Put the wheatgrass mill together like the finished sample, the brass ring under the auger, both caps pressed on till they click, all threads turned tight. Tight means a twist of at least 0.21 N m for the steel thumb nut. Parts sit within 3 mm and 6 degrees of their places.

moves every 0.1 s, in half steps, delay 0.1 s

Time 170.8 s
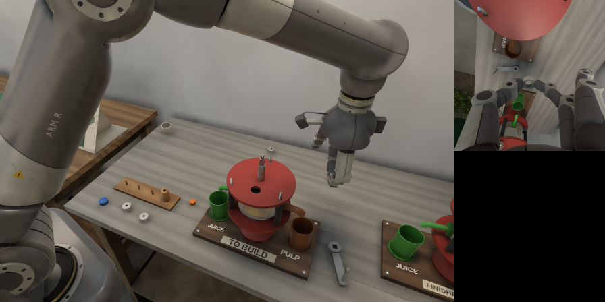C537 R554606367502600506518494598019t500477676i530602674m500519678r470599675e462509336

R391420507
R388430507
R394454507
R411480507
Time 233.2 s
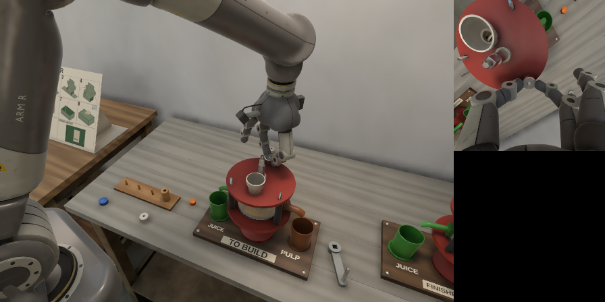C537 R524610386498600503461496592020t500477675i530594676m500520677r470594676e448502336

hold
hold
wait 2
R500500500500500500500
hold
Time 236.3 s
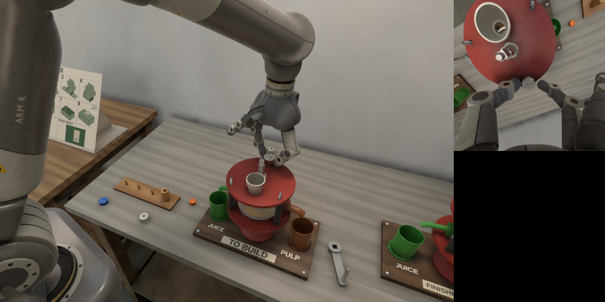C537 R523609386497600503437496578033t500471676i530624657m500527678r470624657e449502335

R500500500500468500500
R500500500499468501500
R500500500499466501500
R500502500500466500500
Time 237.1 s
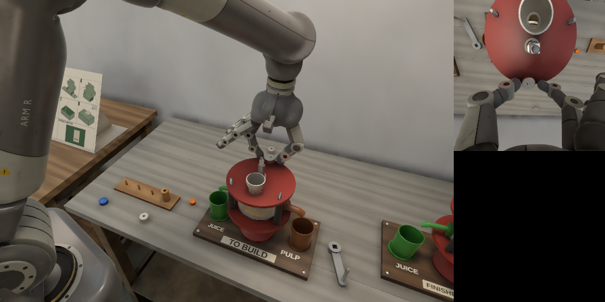C537 R523610386496600501407496537033t500471676i530624657m500527678r470624657e451503334

R499504501
hold
R499504501500500500500t500501501m500498500
Rt500504501m500495500
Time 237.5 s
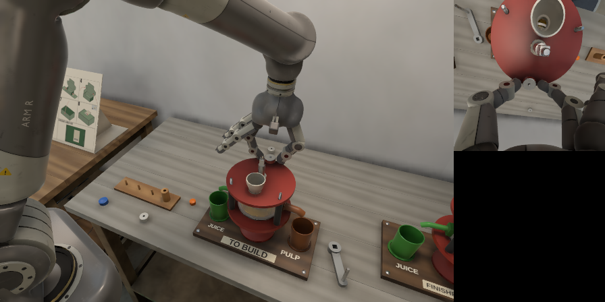C537 R524610386496600500404496529032t500472675i530624657m500527678r470624657e451503333

hold
Rt500505500m500495500
Rt500505500m500501500
Rt500505500m500501500
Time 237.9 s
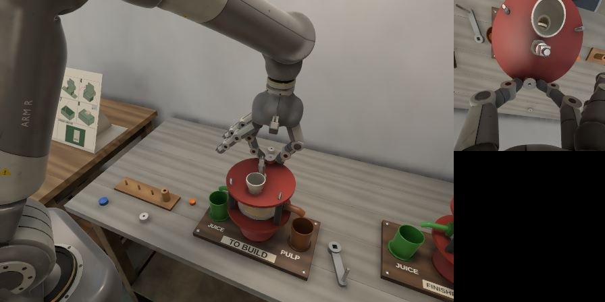C537 R524610386497600500404497528026t500475676i530624657m500524678r470624657e451503333

Rt500507498i500499501m500488496r500498502
Rt500514494i500493506m500474490r500493506
Rt500521490m500464483
Rt500521491i500492506r500492506
Rt500522491i500492506m500466484r500492506
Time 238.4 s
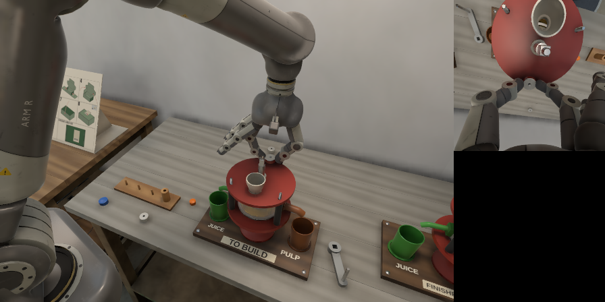C537 R524610386497600500404497528022t500477675i530619661m500522678r470619662e451503333

Ri500492506r500492506
Ri500492505r500492505
Ri500492505r500492505
R499502501501510501500i500492505r500492505
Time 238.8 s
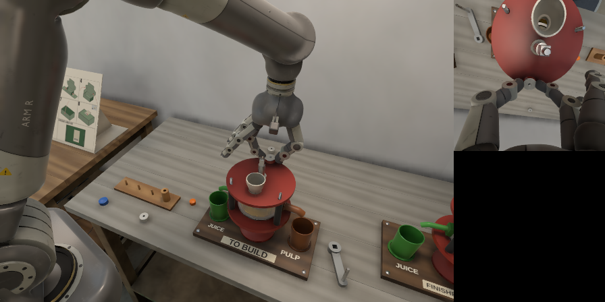C537 R524610386497600500404497528021t500477675i530610668m500522677r470610669e451503333

R499502501501522501500i500492505r500492505
R497502500499526501500i500493504
R497502500499526501500
R497502500501528501500
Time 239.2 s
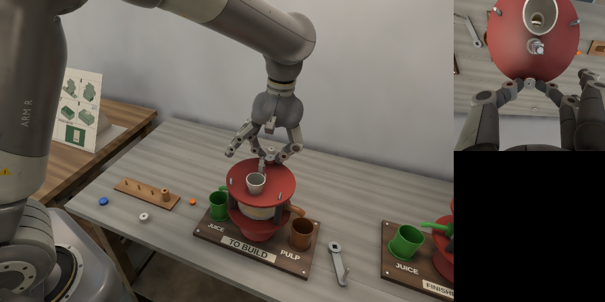C537 R524610386497600501408496539021t500477675i530600674m500521677r470601674e451503334

R497502500501528501500
R497502500500528500500i500498501
R497502500500528500500
R497502500500528503500
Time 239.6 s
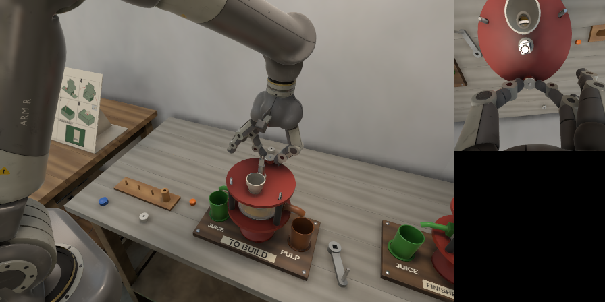C537 R524610386497600502419497559020t500477675i530598675m500521677r470599675e450502334

R497502500500528503500
R497504500500530500500
R496504499500530500500
R494502497500528503500
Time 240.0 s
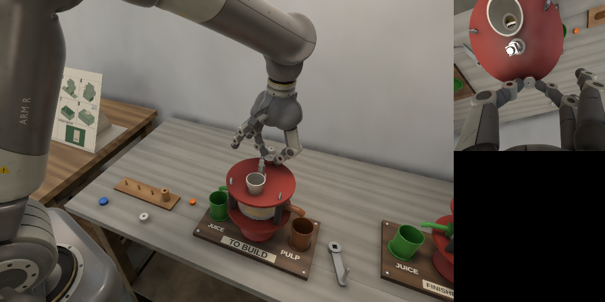C537 R524610386497600503431496572020t500477675i530597676m500520677r470599675e450502335

R494502497500528503500
R494504497500520500500
R492504497
hold
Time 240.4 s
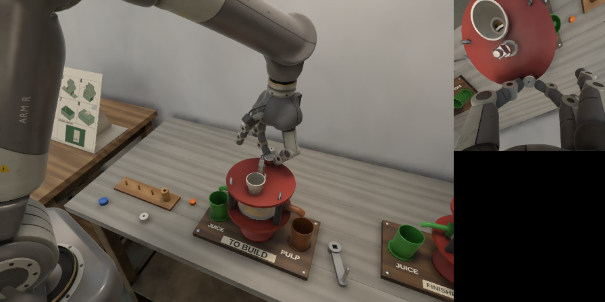C537 R525610386498600503444496583019t500477675i530597676m500520677r470599675e449502335

R492502497500504503500
hold
R499498499500500500500
hold
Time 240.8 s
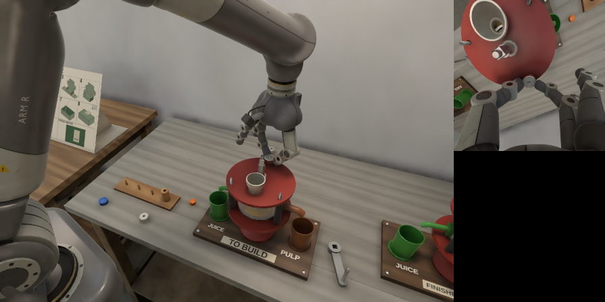C537 R525610386498600503444496583019t500477675i530597676m500520677r470599675e449502335

hold
hold
R500500500500500500500
hold
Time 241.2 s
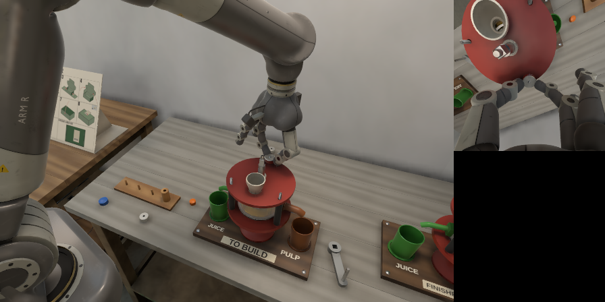C537 R525610387498600503443496582019t500477675i530597676m500520677r470599675e449502335

hold
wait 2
R496500499t500512496m500482493
R493500496500506503500t500501500m500498500
R492502497t500499500m500501500
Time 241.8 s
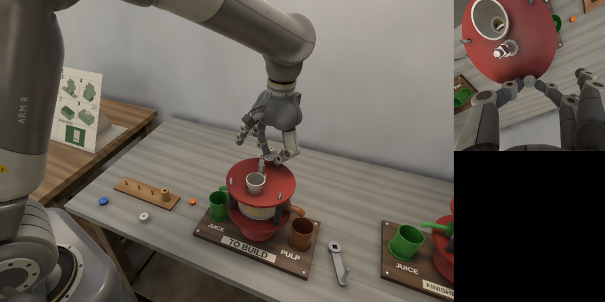C537 R525610386498600503444496582021t500477676i530597676m500521678r470599675e449502335

R492504497499504501500t500498500m500502500
Rt500497499m500503499
Rt500497500
Rt500497500m500502500
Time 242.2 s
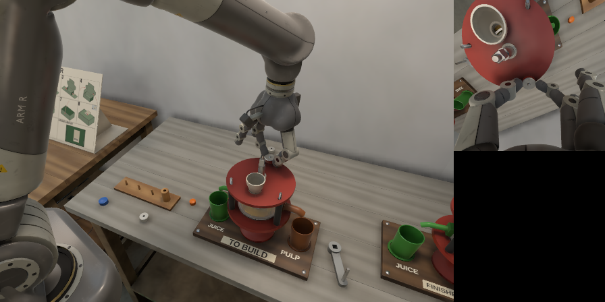C537 R524610386498600503445496583026t500474675i530597676m500523677r470599675e449502335

hold
R500500500
R500498500t500498500
Rt500498500
R500498500t500499500i500503498m500501500r500503498
Ri500514492m500502500r500513492
Ri500517490r500518488
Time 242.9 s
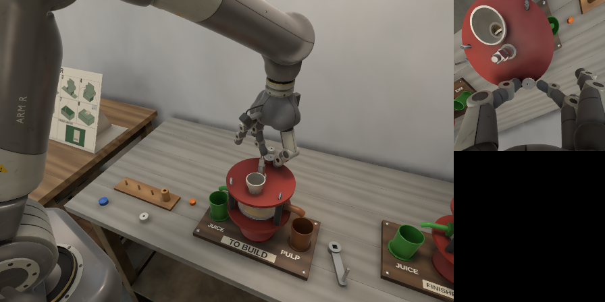C537 R523610386497600503445496583031t500471675i530597676m500525678r470600675e449502335

Ri500516490r500518487
R500494500t500500501i500513490r500513490
R500486500i500510492
R501476501t500497500i500507494m500503500r500504496
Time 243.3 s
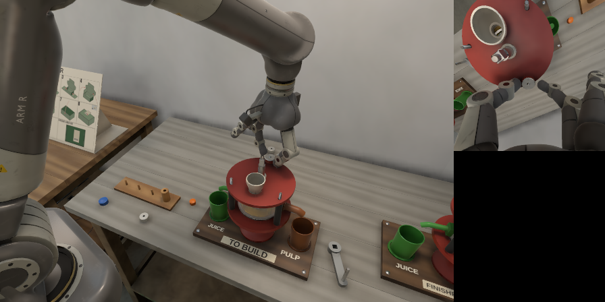C537 R524609386497600503445496583033t500471676i530618662m500527678r470621660e448502335

R501470507t500497500i500504496r500502498
R504474521501498499500
R509486545503494497500i500503497
R516498572504492496500i500503497
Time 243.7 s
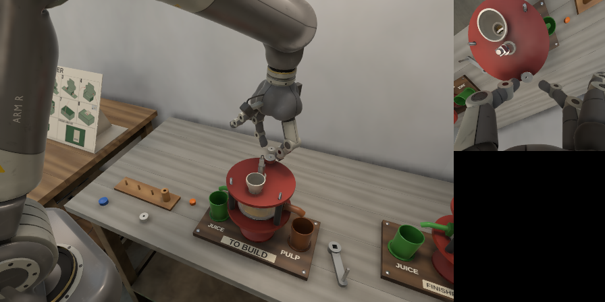C537 R524603389498600504444496583038t500468676i530620661m500529678r470624657e449502336

R520506596506490494500i500503497
R523516610506488494500i500503497
R523530616506488491500i500503497
R523548613506488491500i500503497
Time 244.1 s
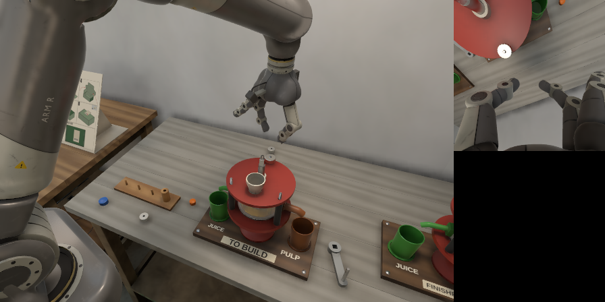C537 R528604408501600506438495579038t500468676i530619662m500530678r470624657e454508344

R522564609507486493500i500506495
R524574603508488494500i500507494
R523578602510488493500i500508493
R522580600508488491500i500503497
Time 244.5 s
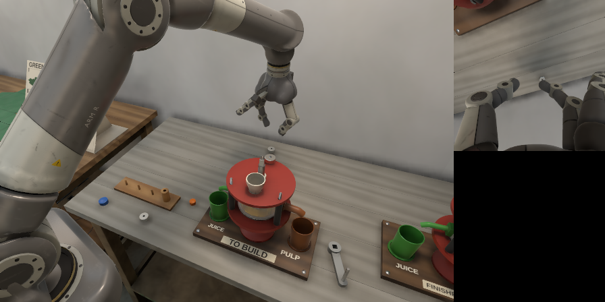C537 R534619435504599511430495572038t500468676i530623659m500530678r470624657e466525361

R522582600507488493500
R520584593507490493500
R517588573508492494500
R511582551507494496500
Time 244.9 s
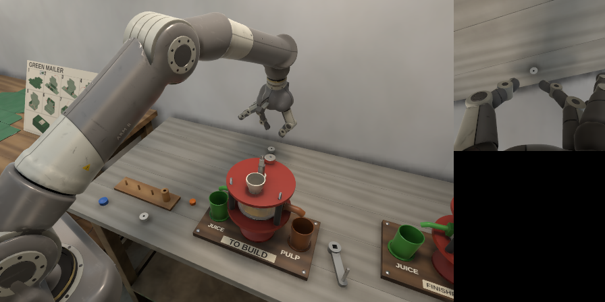C537 R538635453507599515425495566038t500468676i530624657m500530678r470624657e471540371

R509568525
R504548510
R501526501
R500510500
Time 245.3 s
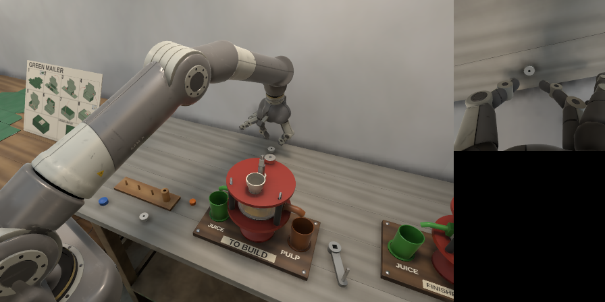C537 R539650461508598517423495564038t500468676i530625657m500530678r470624657e474552376

R500504500
hold
hold
R499504499
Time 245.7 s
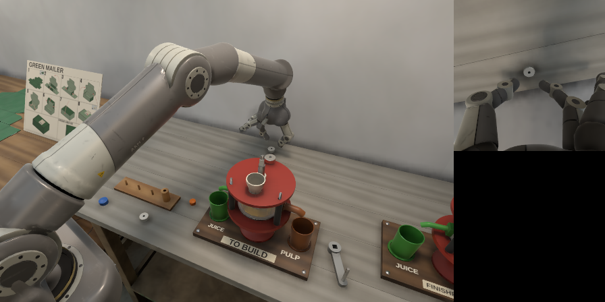C537 R539652461508598518423495564038t500468676i530625657m500530678r470624657e474552376

R496510496
R494520494
R493526496
R494530497
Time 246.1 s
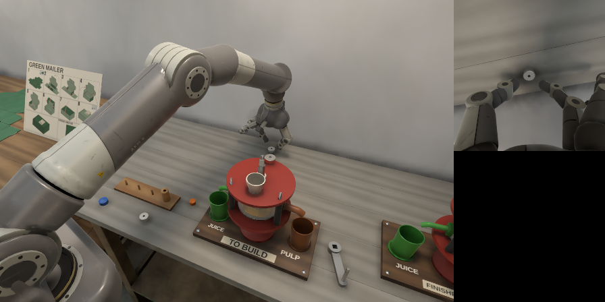C537 R538655460508598518423495564038t500468676i530625657m500530678r470624657e474552376

R499530499
R501522499
R500512500
hold
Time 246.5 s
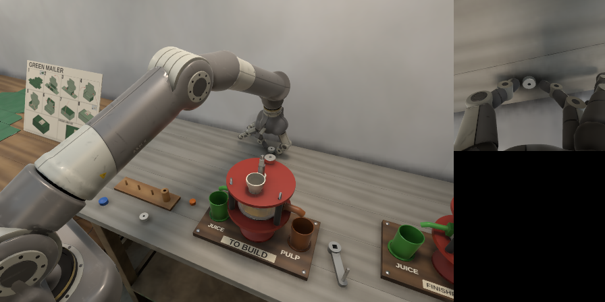C537 R538660460509598518423495564038t500468676i530625657m500530678r470624657e475554377

hold
Rt500504500m500497500
Rt500512500m500489500
hold
Rt500505500m500497500
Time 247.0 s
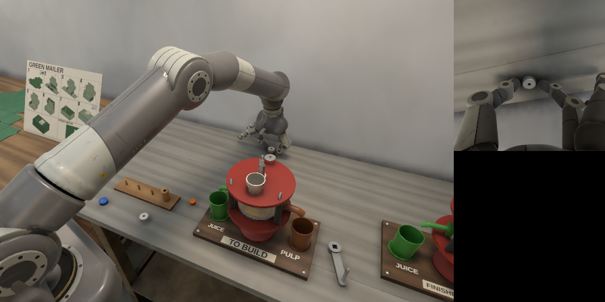C537 R538660460509598518423495564032t500471676i530625657m500526678r470624657e475554377

Rt500502499i500498502m500496499r500498502
Rt500504498i500493506m500491497r500493506
Rt500506498i500493506m500488496r500493506
Ri500492506m500490496r500492506
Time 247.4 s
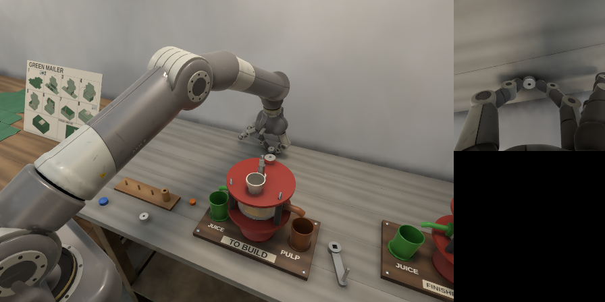C537 R538660460509598518423495564023t500475676i530622659m500522678r470622659e475554377

R500502500t500508498i500492506m500489497r500492506
Ri500492506m500490497r500492506
Ri500492505r500492505
Ri500492505r500492505
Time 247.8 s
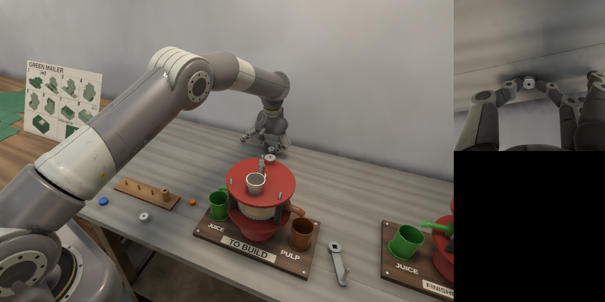C537 R538660460509598518423495564022t500476676i530613667m500521678r470612667e475554377

R499494501i500492505r500492505
R499480499i500492505m500489496r500492505
R499448493500502500500t500506498i500493504m500491497r500493504
R497420483500506500500t500504499i500497502m500495498r500497502
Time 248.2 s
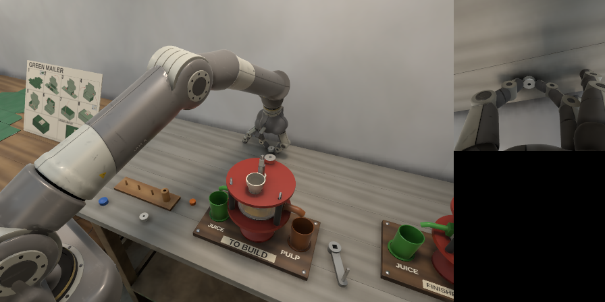C537 R538657460508598518423495564022t500476676i530602674m500521678r470601674e474551376

R494402458500518500500t500503499i500501499r500501499
R491398432500530500500t500504499m500493498e459398459
R488400412500536500500t500505498m500492497e449396452
R487406402499542501500t500506498i500498501m500490497r500498501
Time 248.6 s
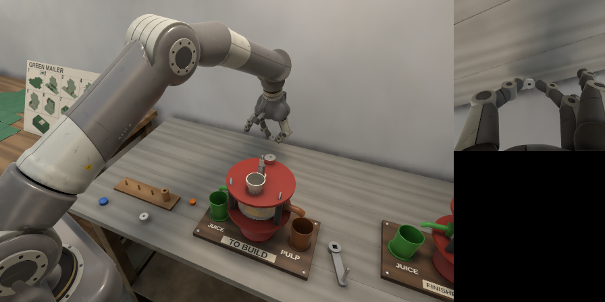C537 R537639451511598517432495573023t500476676i530601674m500522678r470600674e468536370

R486410398499544501500i500496502m500489497r500496502
R486410395499544501500t500507498i500495502m500488496
R484410397497544503500r500496501
R487410397497544503500i500497501r500497501
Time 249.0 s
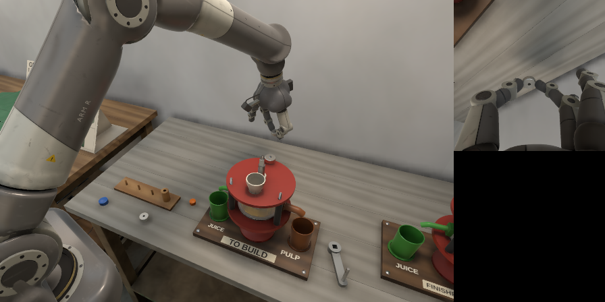C537 R534619429516598514459494591022t500476676i530598675m500521678r470598675e456515356

R487412397499546501500
R486414395497546500500
R486426390496548501500
R487444383497550503500
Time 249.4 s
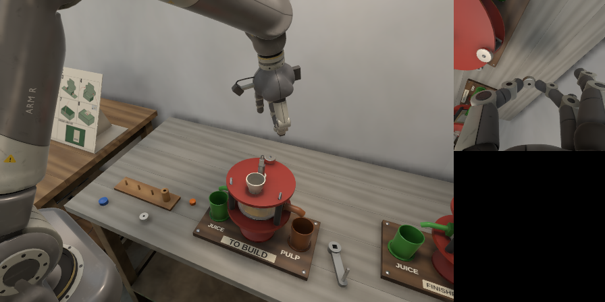C537 R531599406520598508492494599022t500476676i530595676m500521678r470595676e443503342

R487468377499554501500
R484486374499556501500
R483498376497554503500
R487502380497552503500
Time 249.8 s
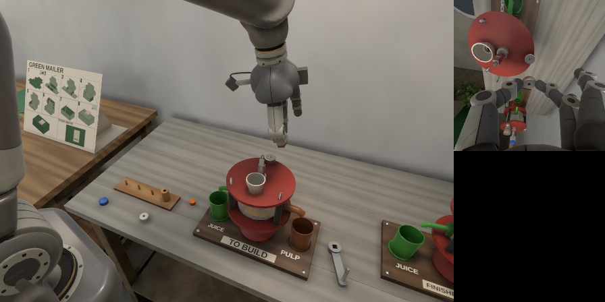C537 R528591380521598500531494595022t500476676i530595676m500521678r470595676e433496329

R490512397497544500500
R491524421497534500500
R494540452499522501500
R499548479499510501500
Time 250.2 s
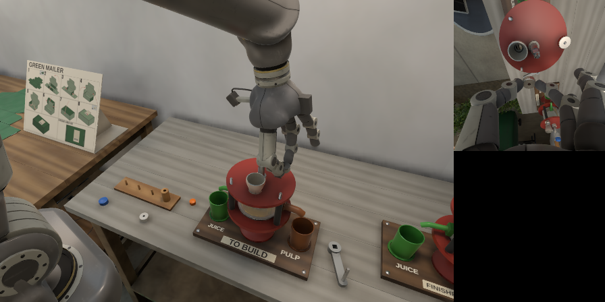C537 R525595356518598493562494578022t500476676i530595676m500521678r470595676e428494321

R499538493t500506498m500490497r500499500
R499522499t500507498m500489496
R500508500
Rt500505498m500492497
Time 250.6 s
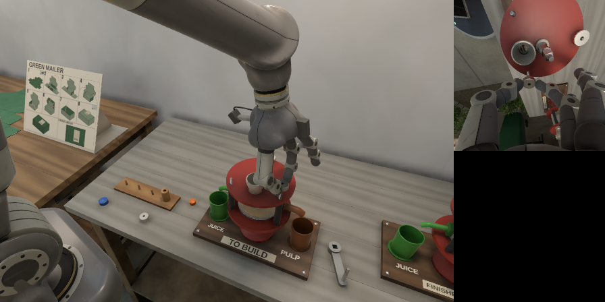C537 R524602354518598492564495577022t500476676i530595676m500521678r470594676e430494323

R500500500t500503499i500503499m500495498r500504498
Ri500507497r500508497
Ri500508496r500510496
R500504500i500507496r500508496
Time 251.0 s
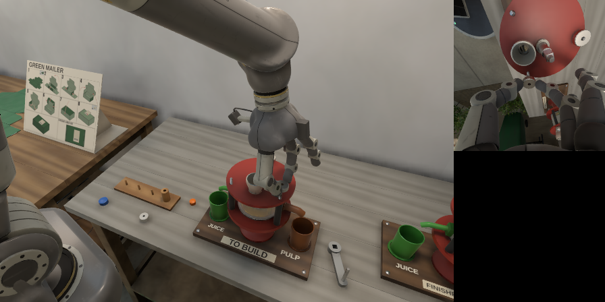C537 R525602354518598492564495577023t500476676i530598675m500522678r470598675e430494323

R499506499
R499506499t500503499i500504498r500503498
R500506500
R500506500
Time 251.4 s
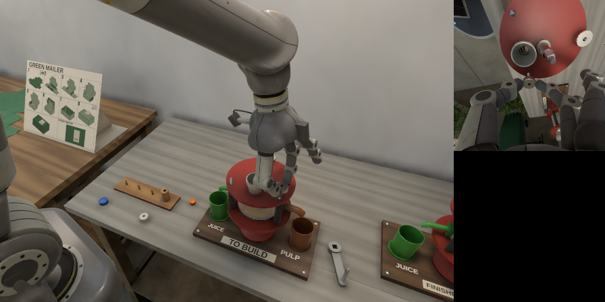C537 R524603354518598492564495577023t500476676i530605671m500522678r470605671e430495323

R500506500
R500504500
R500504500
R500506500
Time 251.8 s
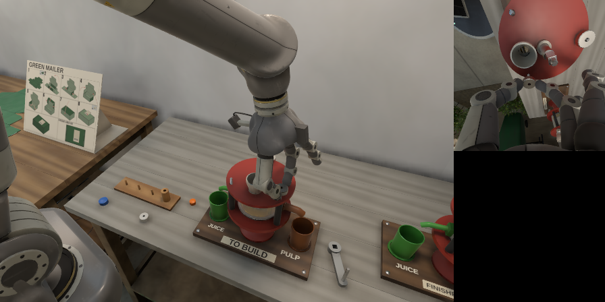C537 R524605354518598492564495577023t500476676i530607670m500522678r470606670e431495323

R500506500
R500504500
R500504500
R500506500
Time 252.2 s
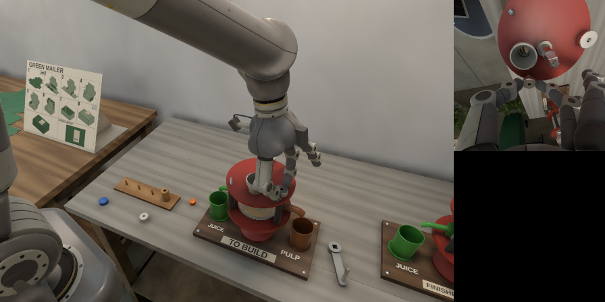C537 R524606354518598492564495577023t500476676i530607670m500522678r470606670e431495324

R500508500
R500510500
R500510500
hold
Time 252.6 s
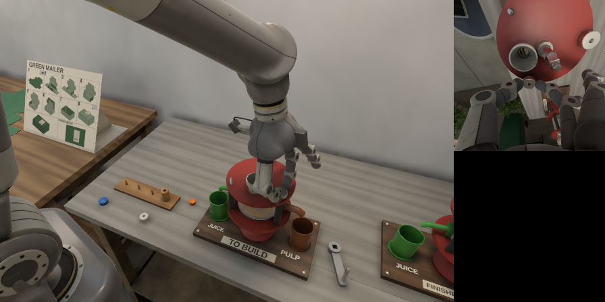C537 R524608354518598492564495577023t500476676i530607670m500522678r470606670e432495324

hold
Rt500503499m500497499
Rt500501500m500499500
Rt500499500m500501500
Rt500498500m500502500
Rt500498500m500502500
hold
R500502500500500503500
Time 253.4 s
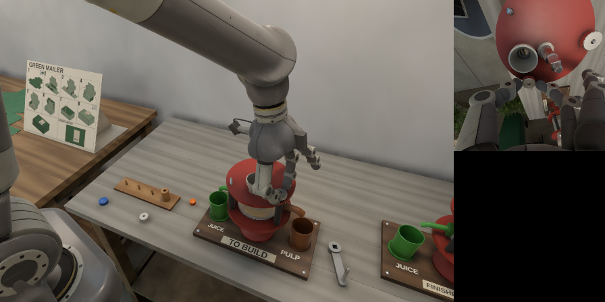C537 R524608354518598492564495577027t500473676i530607670m500523677r470606670e432495324

R503504497509502520500t500499500i500507495m500502500r500507495
R503506500518502535500t500501500i500518487m500501501r500518487
R487506516516500527500t500504499i500514489m500495499r500515489
R466502526t500507498i500502499m500490497r500502499
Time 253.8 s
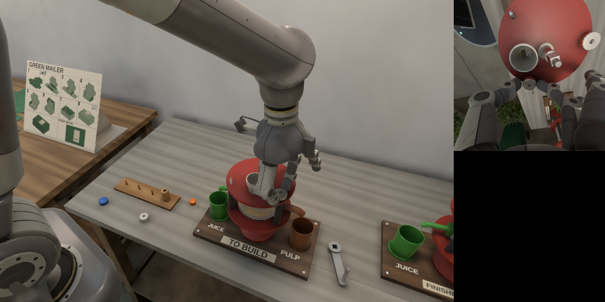C537 R524609354502600499565499576029t500473676i530619662m500525678r470618662e438497327

R466498500501500501500t500508498i500494505m500489497r500492506
R487498465t500499500i500505496m500503501r500504497
R520500449i500505496
R542500452t500496501i500505496m500506502
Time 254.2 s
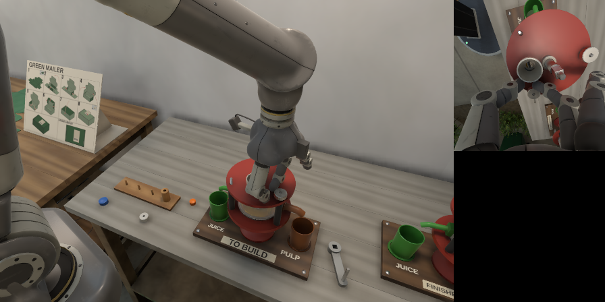C537 R518609354500600501564499577022t500478675i530619662m500522677r470620661e436496325

R562504466i500504496
R557504489m500487498
R533500527i500504496
R510498549m500497499
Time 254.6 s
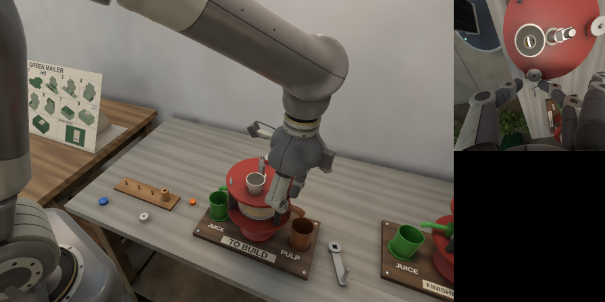C537 R529610349499600501564500577028t500475675i530621660m500526679r470624657e442498328

R485500550
R461500545
R441500537t500508499
R448498513t500513498i500505496
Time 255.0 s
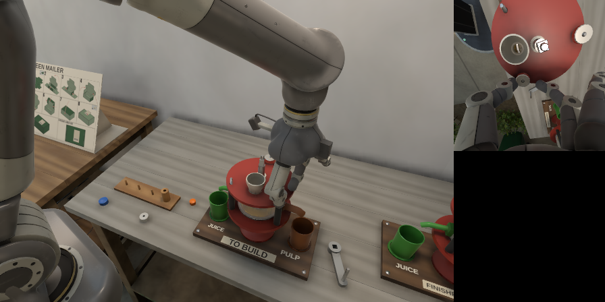C537 R527610356499600500565500576036t500464678i530621660m500523678r470624657e442499330

R469500472t500509498
R490500448t500502499i500503497
R515500450t500499500
R539500457
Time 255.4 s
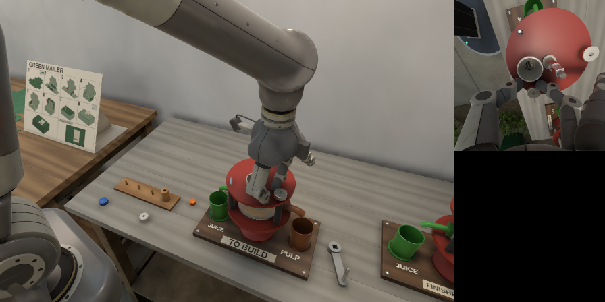C537 R519609354500600501564499577027t500476675i530625657m500526678r470624657e435496325

R555502470m500490498
R552502493m500484497
R533500530i500499501
R510502549m500498500
